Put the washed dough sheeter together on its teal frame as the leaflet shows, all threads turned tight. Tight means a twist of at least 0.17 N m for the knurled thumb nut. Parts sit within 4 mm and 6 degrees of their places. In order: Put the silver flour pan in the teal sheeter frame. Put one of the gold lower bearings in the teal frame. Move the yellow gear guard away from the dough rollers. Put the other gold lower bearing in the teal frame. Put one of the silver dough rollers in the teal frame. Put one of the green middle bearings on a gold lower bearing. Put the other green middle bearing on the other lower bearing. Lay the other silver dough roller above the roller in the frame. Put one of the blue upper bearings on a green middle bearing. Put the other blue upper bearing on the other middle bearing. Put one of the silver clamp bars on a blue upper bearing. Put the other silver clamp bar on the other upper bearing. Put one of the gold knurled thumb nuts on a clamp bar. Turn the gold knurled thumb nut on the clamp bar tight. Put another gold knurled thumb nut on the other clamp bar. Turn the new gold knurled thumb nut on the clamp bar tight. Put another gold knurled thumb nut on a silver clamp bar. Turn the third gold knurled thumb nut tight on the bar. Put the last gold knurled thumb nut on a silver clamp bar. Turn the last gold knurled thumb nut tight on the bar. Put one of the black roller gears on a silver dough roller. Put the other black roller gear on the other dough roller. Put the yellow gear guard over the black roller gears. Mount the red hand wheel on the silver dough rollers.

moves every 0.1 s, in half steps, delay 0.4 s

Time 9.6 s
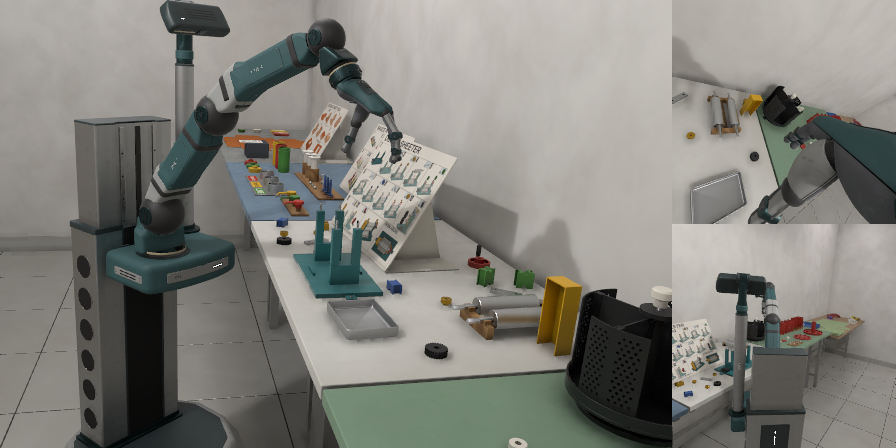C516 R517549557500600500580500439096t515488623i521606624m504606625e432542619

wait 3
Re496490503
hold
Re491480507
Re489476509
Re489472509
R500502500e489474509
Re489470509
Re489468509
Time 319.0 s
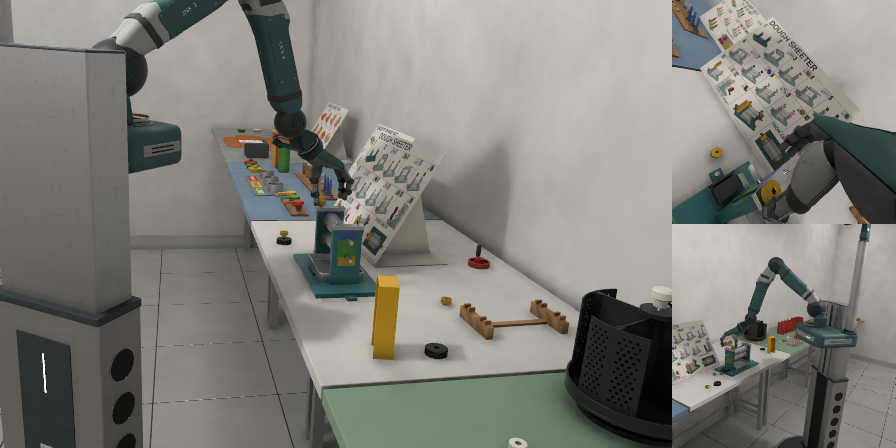C516 R499593648509599506581490557073t510499624i522586625m504586625e445463606

R504500466500506498500t495505500
R486500468t493500500
R471502476t491495500
R465504494500498502500t491489500
R465504510500494502500t494484501
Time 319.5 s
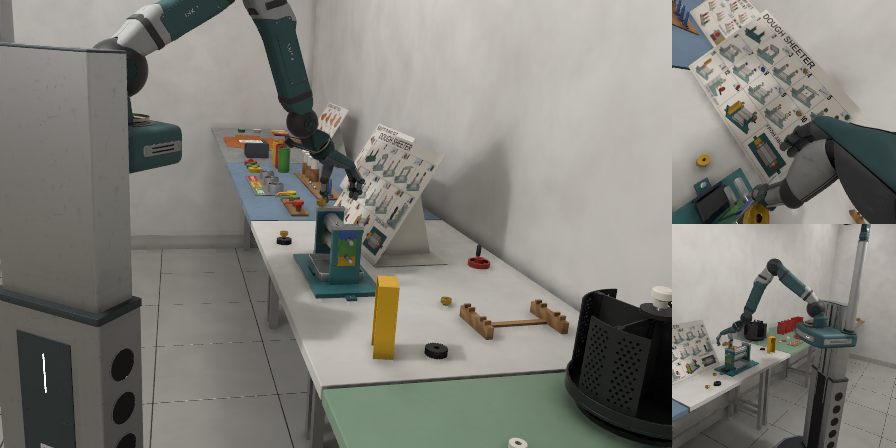C516 R507593647508600505584490554058t524513624i522586625m504586625e448464604

R471504523500494500500t500480501
R480504530500494502500t505478501
R496504530500496502500t510478501
R513504522t518478502
R525506507502506502500t524482503
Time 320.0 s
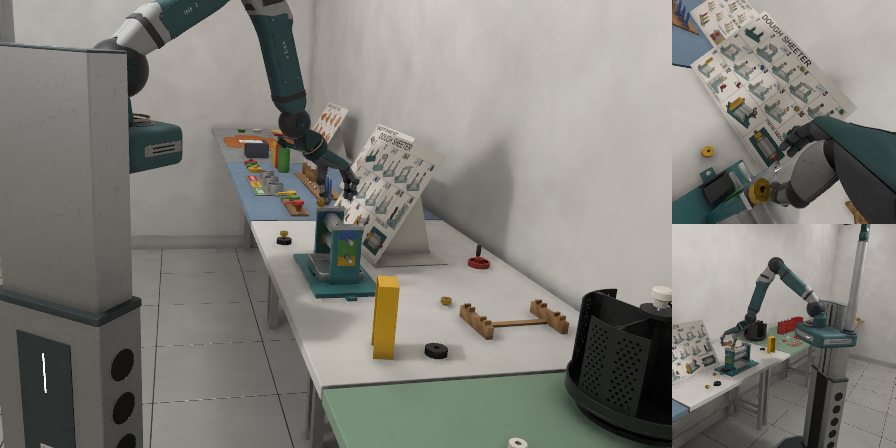C516 R501592645509599506583489555050t503521622i522586625m504586625e446462605

R529506489502508502500t529488503
R519504472502510500500t532494503
R505504460502510500500t531499502
R487506460502508500500t530501501
R474508469t527499500
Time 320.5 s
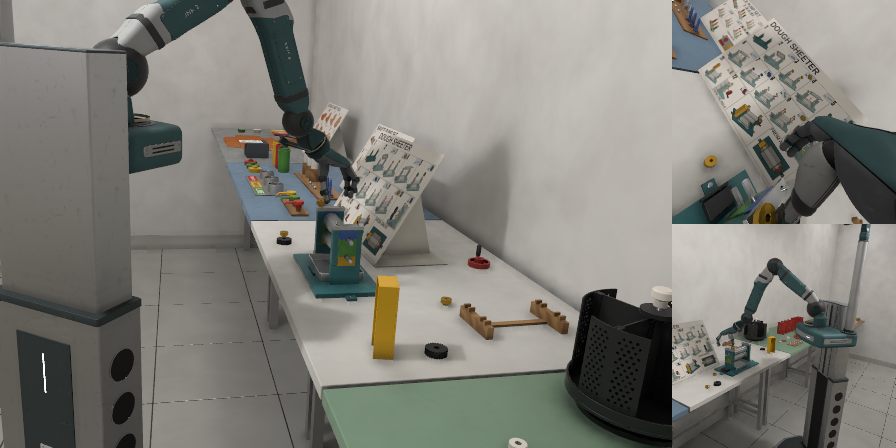C516 R505592651509599505581490557071t494501621i522586625m504586625e447464606

R467508488502502500500
R465508506502498502500
R475504523502498500500
R494500530502498500500t505503500
R515500524t490505501
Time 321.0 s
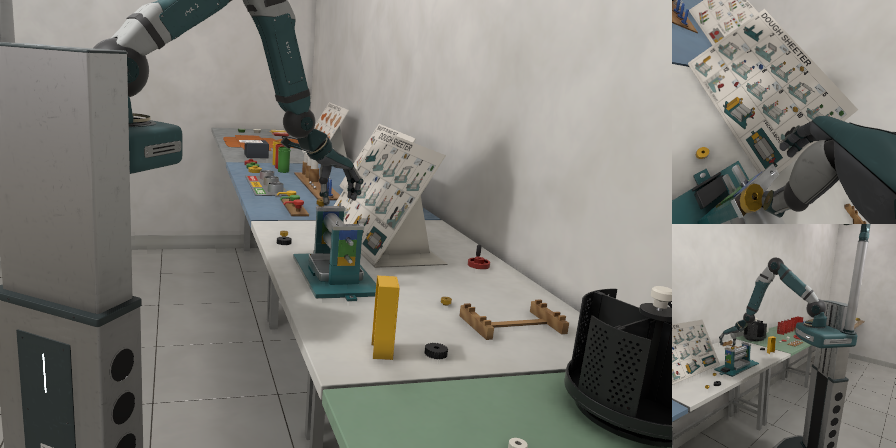C516 R504592644509599505583489555060t512511624i522586625m504586625e447462604

R528500518t486505501
R532500504500502500500t487504500
R533500492500506500500t491502500
R521500474500506500500t492501500
R504502464500506500500t490500500
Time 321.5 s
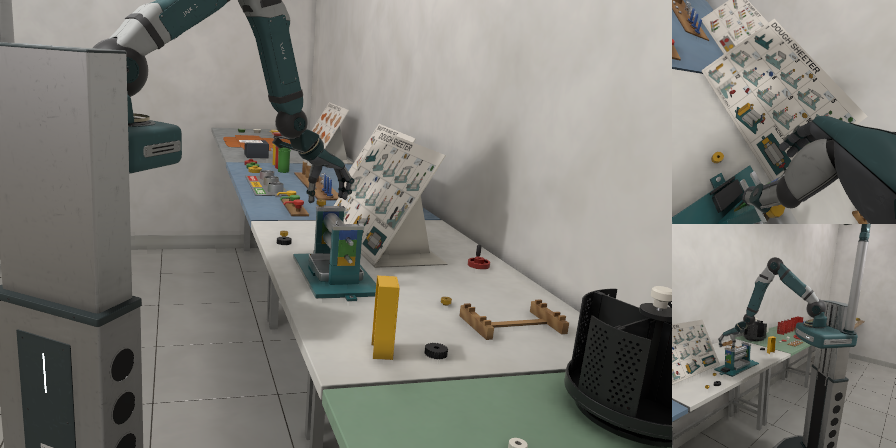C516 R501593650508599506582490557067t527504624i522586625m504586625e446464607

R484502466t491497500
R469502476t493494500
R465502494500496498500t497493500
R468502512500494500500t501493500
R479500526500492500500t504496500
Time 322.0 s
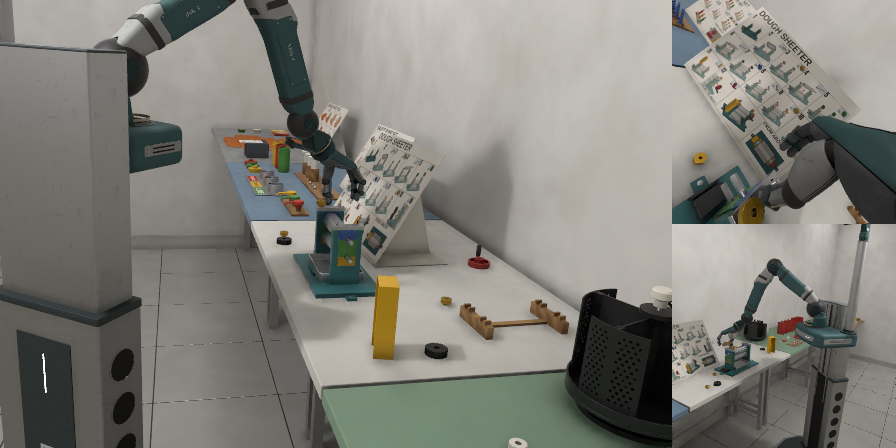C516 R507593645508599506585490552059t515513624i522586625m504586625e448463604

R490500531500494500500t507498500
R508500533500496500500t509502500
R527500529t509507501
R543500513500504500500t505509500
R545500493500506500500t499510500
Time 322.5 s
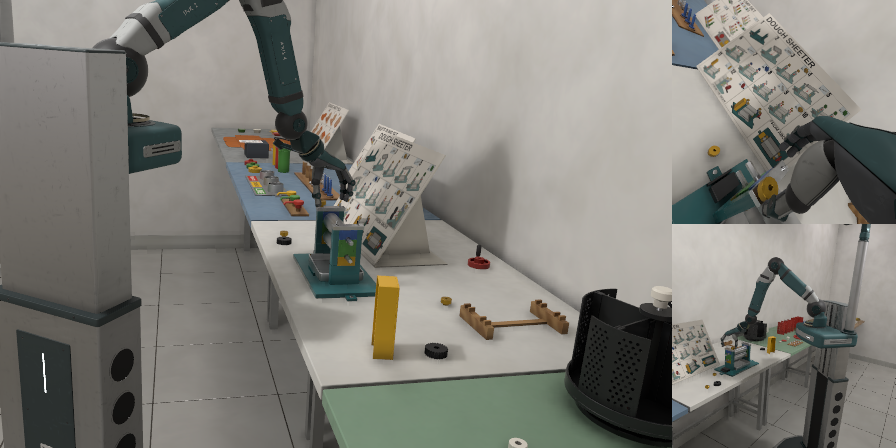C516 R499593646509599506582490556071t507501623i522586625m504586625e446463606

R530498471500508498500t495509500
R509500459500508498500t494504500
R484500462t496500500
R469500470500502500500t498497500
R476500481
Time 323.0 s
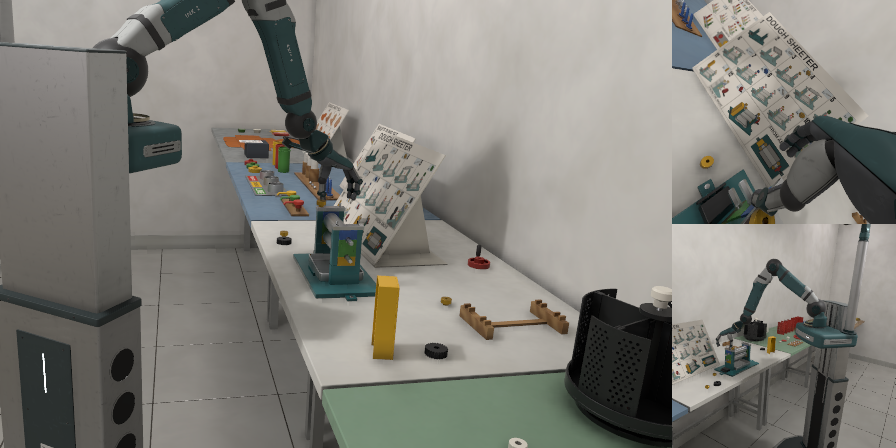C516 R507593649508600505583490555063t520508624i522586625m504586625e448465605

Rt501494501
hold
Rt500499500
R500500500
hold
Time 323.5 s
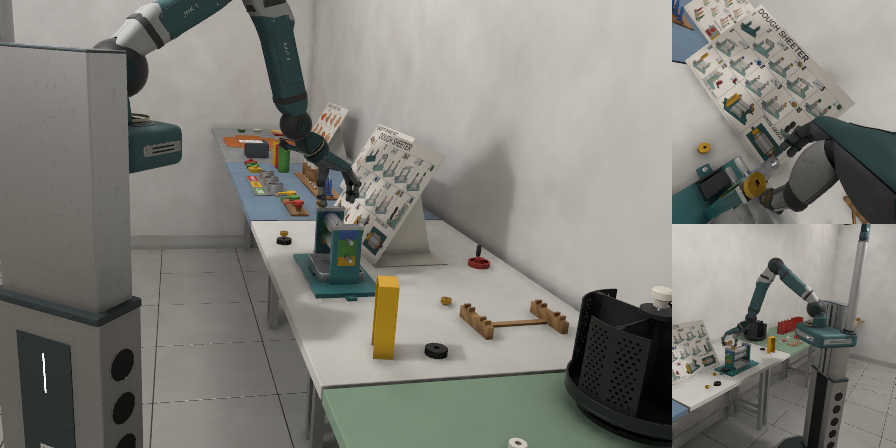C516 R503593641509599506585489552063t515509624i522586625m504586625e448462603

hold
hold
R488500513500496500500
R475500527500492500500
R478500534500492500500
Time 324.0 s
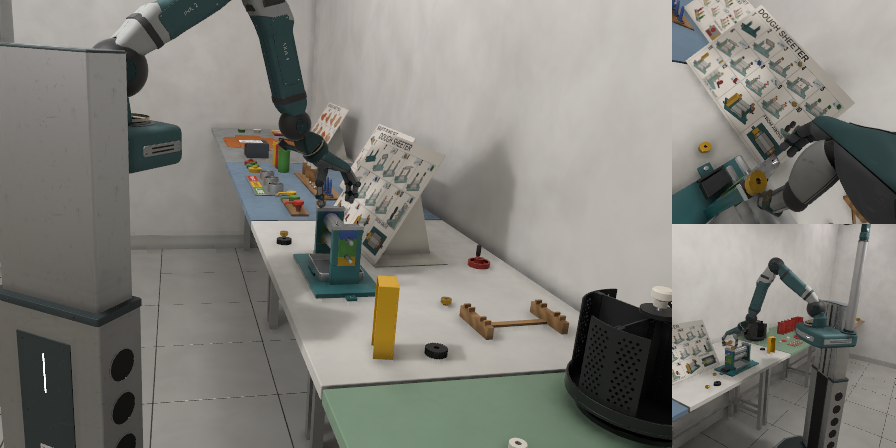C516 R503593641509599506585490552064t515507624i522586625m504586625e448462603

R490498535500494500500t506502501
R510500533t507506501
R529500526t506508501
R539500509500502500500t502511501
R539500493500506498500t498511500
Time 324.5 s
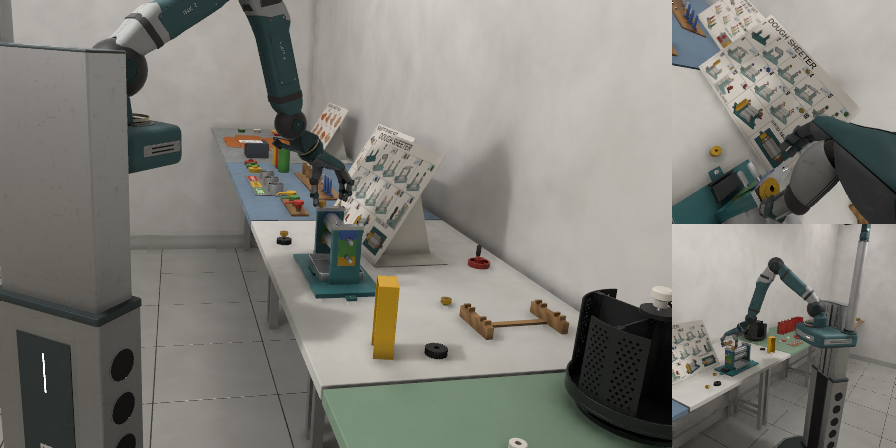C516 R499593647508599506582490557070t512501624i522586625m504586625e446462606

R523500477500506500500t494508500
R502500466500506500500t493503500
R484500468t496497500
R473500477t497493500
R468502494500498500500t499489500
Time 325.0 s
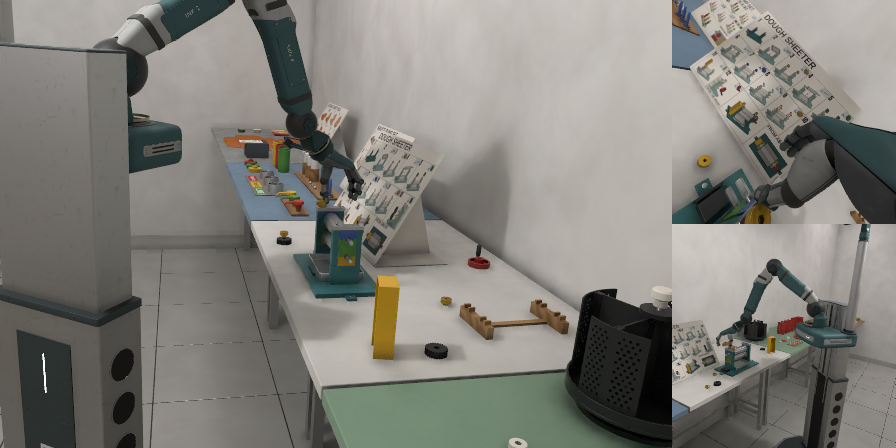C516 R507593648508600506583490554059t519512624i522586625m504586625e448465605

R466502512500494500500t502487500
R475502525500492500500t506488500
R490502535500494500500t510493500
R510502535t510500501
R529500528t508504501
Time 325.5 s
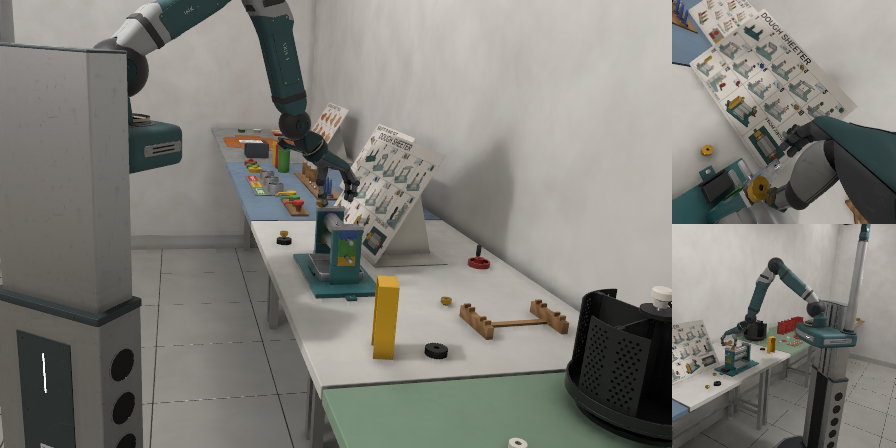C516 R501593644509599506583489555063t506509624i522586625m504586625e446462604

R539500509500504500500t504506500
R541498491500506500500t500508500
R530498471500508500500t496508500
R511500459500508498500t494505501
R485502460t493501500
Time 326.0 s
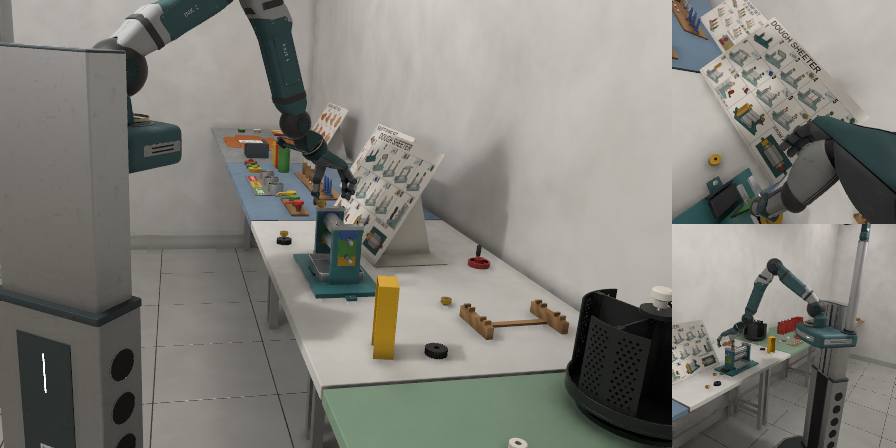C516 R504594651508599506582490557071t523500624i522586625m504586625e447465607

R465502472t492498500
R460502497500496500500t495495500
R465502520500492500500t498493500
R478500532500492500500t502494500
R492500535500494502500t508495501
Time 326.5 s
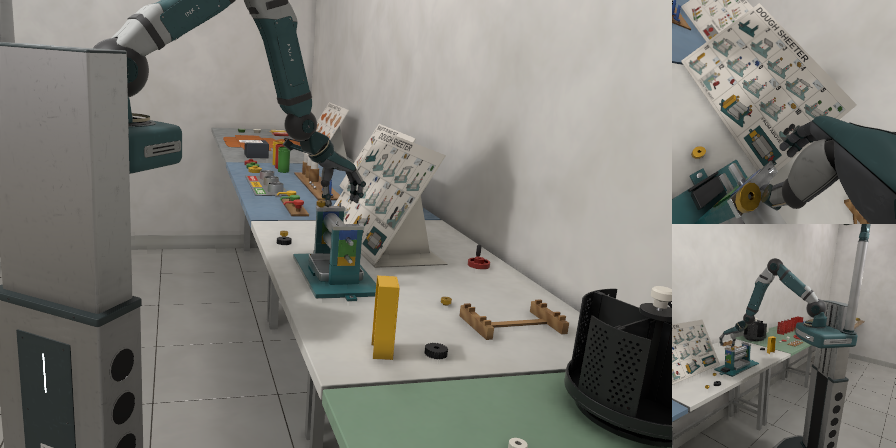C516 R504593642509599506585489552057t514514624i522586625m504586625e448463603

R508500535500496502500
R524498531t515505502
R540498519502504498500t522510503
R548498504504508498500t526516503
R546498485504510498500t525522503
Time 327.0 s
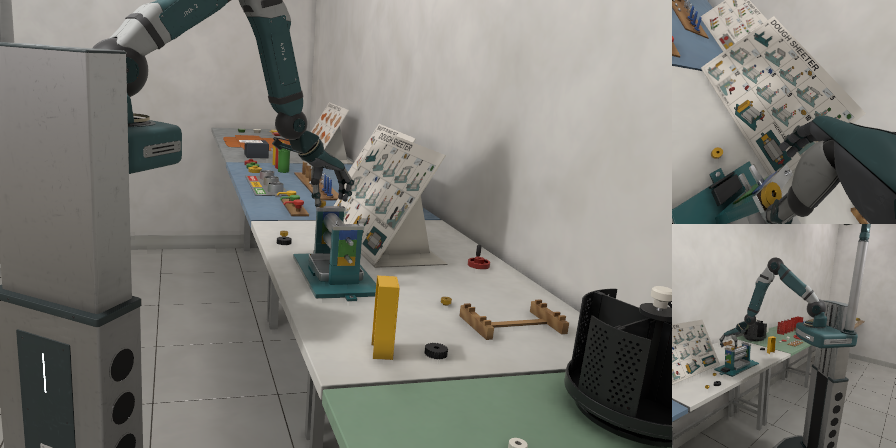C516 R500594648508600505581490558074t498498622i522586625m504586625e446463606

R533500474504510497500t525528502
R510500471502508496500t523530500
R481500474t521525498
R467500492502500500500t516513497
R468500516502496500500t515503498
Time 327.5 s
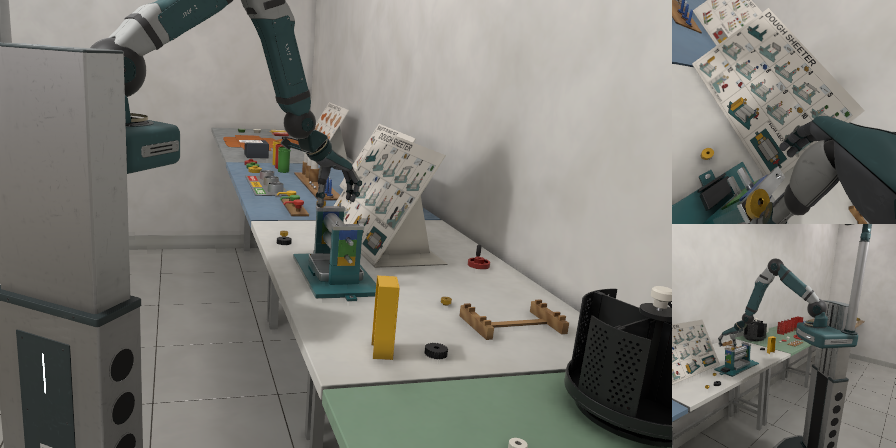C516 R506593645508600505583490554073t510498623i522586625m504586625e448464605

R474498531500494502500t517494500
R482498534500496502500t521486502
R503500527t509482503
R530500520t490486503
R541500507500504500500t487491502
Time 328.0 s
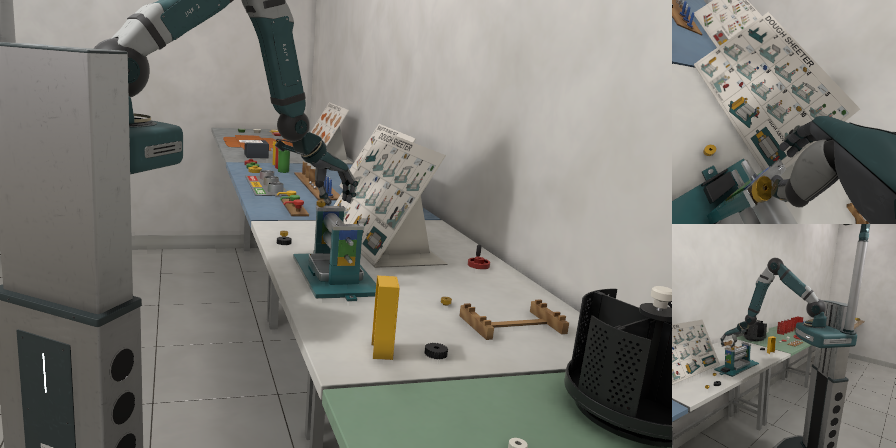C516 R500594647509599506582489557041t523530620i522586625m504586625e446463606

R537500490500506500500t486495501
R524498471500508500500
R509498459500508500500
R487500460t497498500
R469500470500502500500
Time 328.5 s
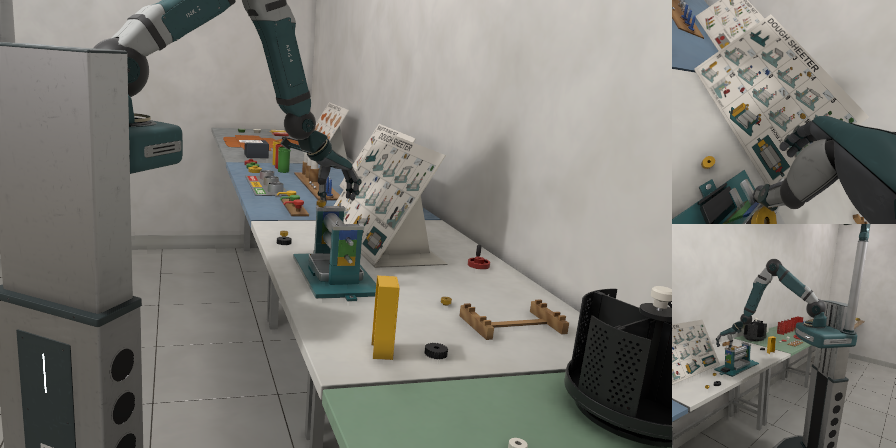C516 R506594650509599506583490555063t520509625i522586625m504586625e448465606

R474500483
Rt501498499
Rt501499500
hold
R500500500
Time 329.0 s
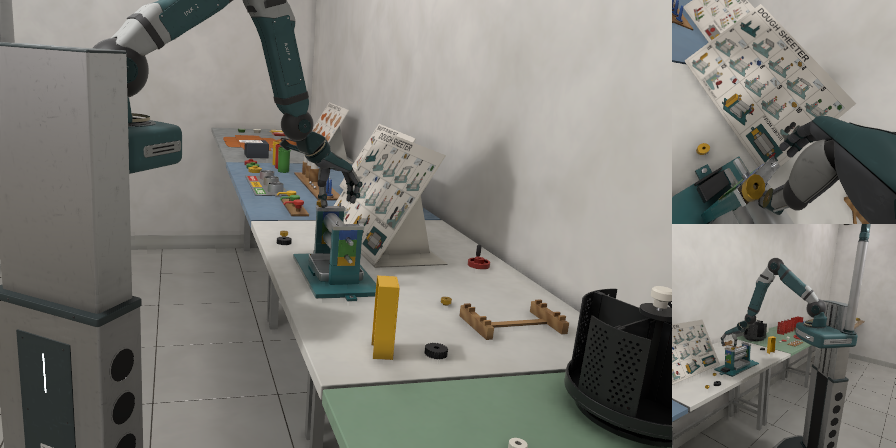C516 R503593642509599506585490552063t514508625i522586625m504586625e448463603

hold
R498500502
R488500513500496500500
R477500525500492500500
R478500534500492500500
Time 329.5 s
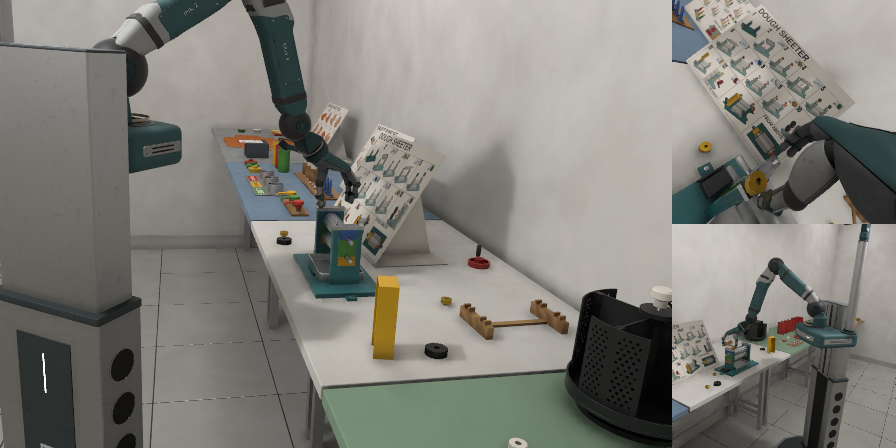C516 R503593641509599505585490552064t515507625i522586625m504586625e448463603

R492500535500494500500t505503500
R512500534500496500500t506506500
R529500530t505509500
R539498513502502498500t502511500
R541498493502506498500t497511500
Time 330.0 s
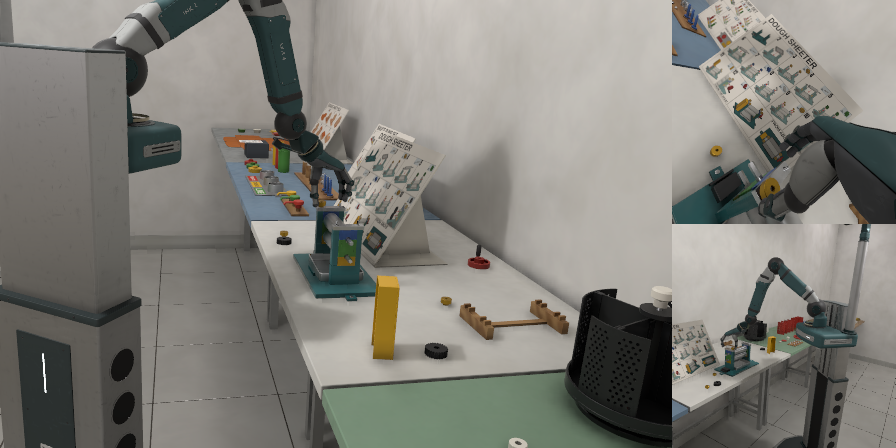C516 R499594647508600505582490557071t512501624i522586625m504586625e446463606

R528500471500508500500t495507500
R511500461500508500500t496500500
R486500462t498497500
R467500472t499496500
R464500496500496500500t500496500
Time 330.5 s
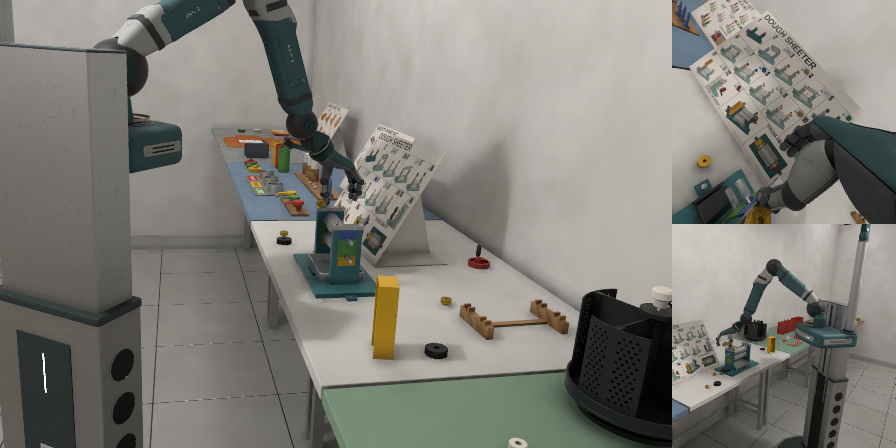C516 R507594648508599506584490554060t517511624i522586625m504586625e448465605

R468500518500492500500t502494501
R478500532500492500500t504496501
R490500535500494502500t509498501
R508500535t514502501
R529500530t510507501
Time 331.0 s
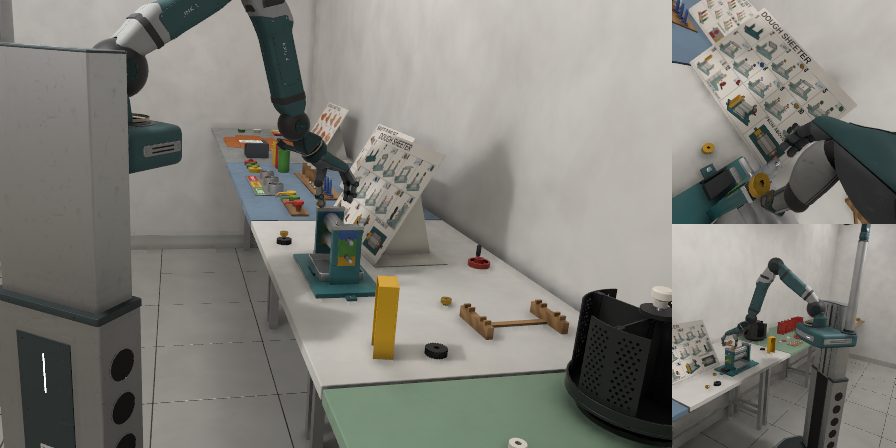C516 R501593644509599506583489555064t508508624i522586625m504586625e447462604

R541500511500504500500t504509501
R541500491500506498500t500507500
R526500471500508498500t497505500
R509500461500508500500t496501500
R486500462t495498500
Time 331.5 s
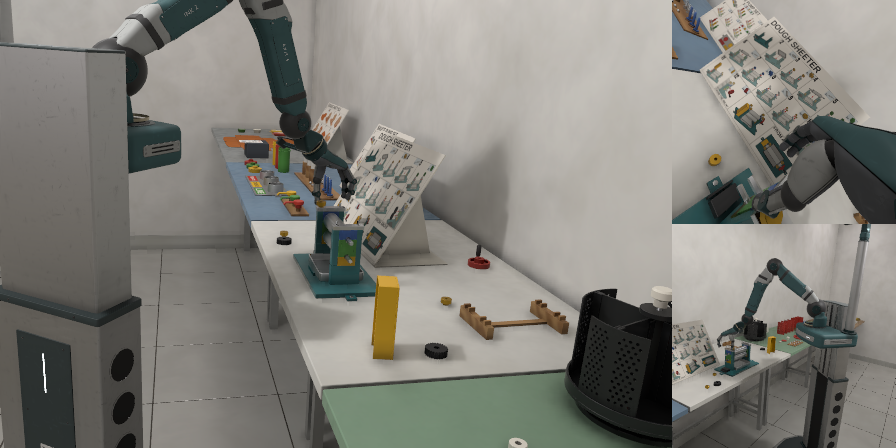C516 R504594651508600506582490556066t521506625i522586625m504586625e447465607

R467500470t496496500
R459500489500498500500t497493500
R461500507500494498500t500505500i499493500m500494500
R473502511492486497500t502501500i499487500m500488500
R485502504487482494500t503498500i500488500m500488500
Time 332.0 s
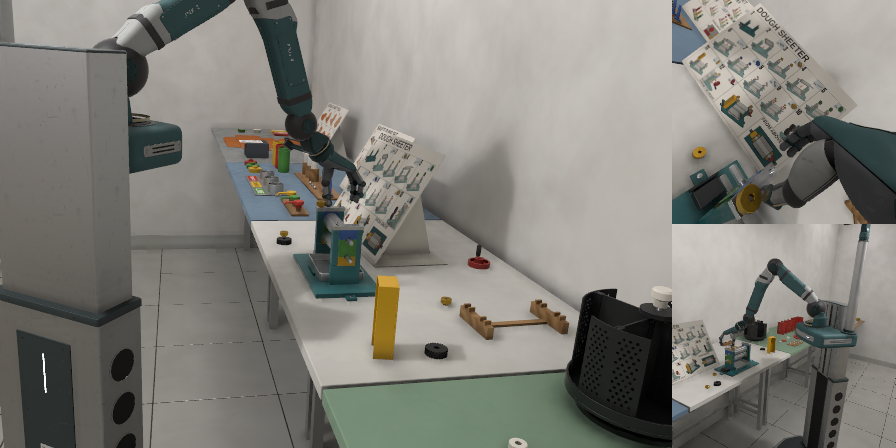C516 R504594642509599505585490552059t514512625i522586625m504586625e448463603

R490500501485480492500i500489500m500488500
R488502499485480492500t502507500i500500499m500500499
R486502496485480494500t502518498i500496499m500496498
R488500497485480494500t502531494i500488497m500493497
R490502499487482494500t502529493i500483496m500489498
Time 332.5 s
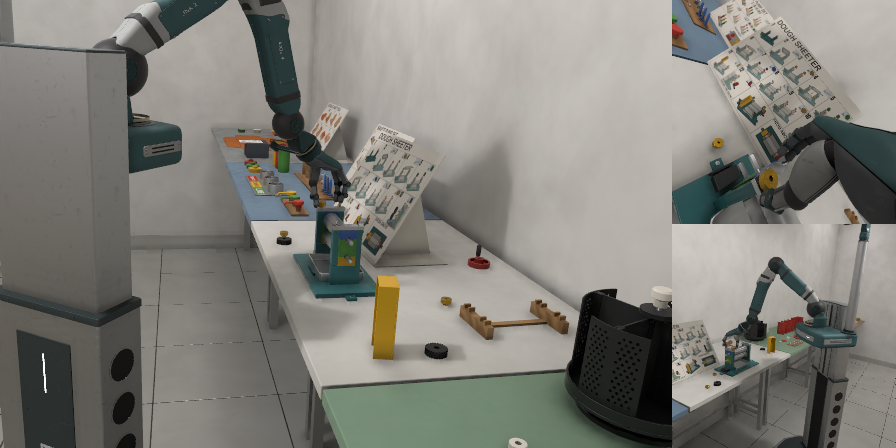C516 R498594643513599499576491564052t514508625i521572625m504578626e445462605

R494502501489484493500t502525493i499485496m500489498
R496500503489484493500t502522493i499490497m500491498
R496500503489484495500t502522493i499488497m500494499
R496500502491488495500t502522493i500486496m500496500
R496500502494490497500t502522493i500483495m500496500
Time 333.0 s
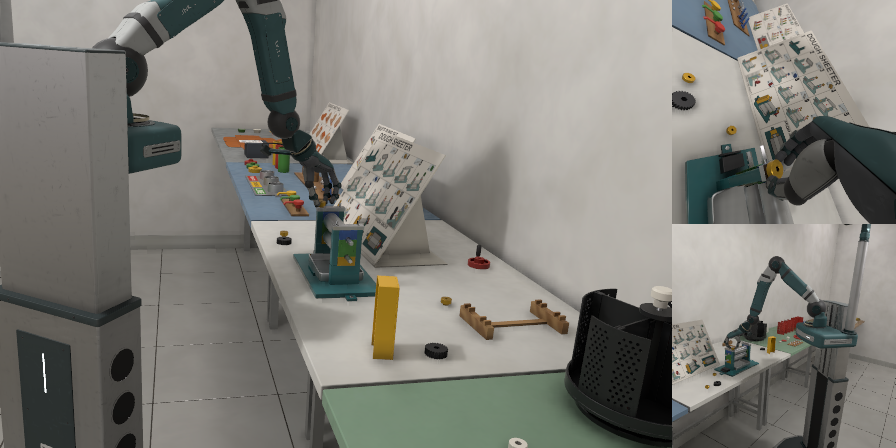C516 R495594641520597489563496577021t516528623i521562623m504565623e444461605

R496500502494492497500t502523492i500481494m500495499
Rt502524492i499481494m501493499
Ri499481493m501493498
R498502500
R498502500502506504500
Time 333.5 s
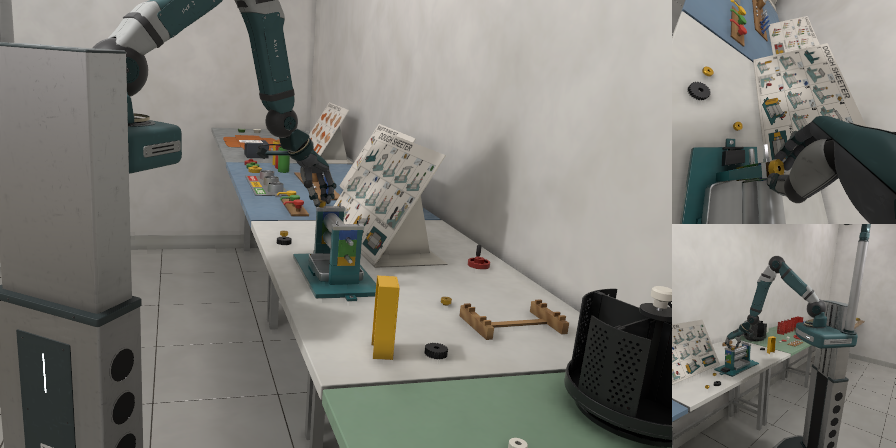C516 R494594642525595484554499584016t516530623i521562624m504560623e443460606

R500502500505512511500
R500502498508520513500
R500500498512524516500
R502500498512528518500
R502500496514528516500
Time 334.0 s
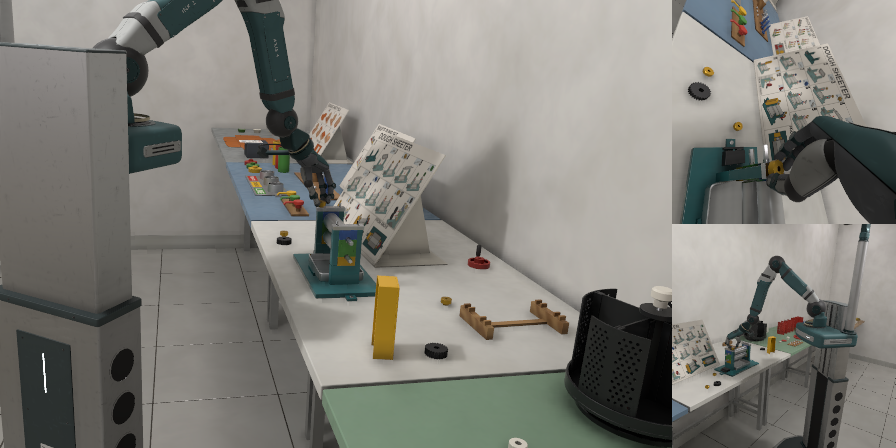C516 R494594642522596485557499582016t515529624i522561625m504560624e443460606

R502500496514528514500t505525491
R502500496514528514500
R503500494514530514500t508525491
R501500494517530512500
R501500494517528510500
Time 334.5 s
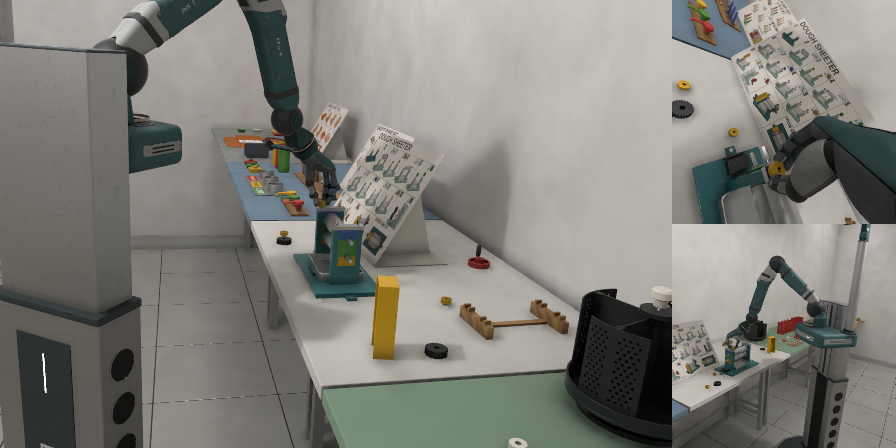C516 R494594642506600494576499565015t512530623i522560624m504560624e444460604

R501500494517528510500
R501502494519528508500t510524491m500492497
R501502494519528508500
R501500492519528508500t511524492i497482493
R501500492519528506500
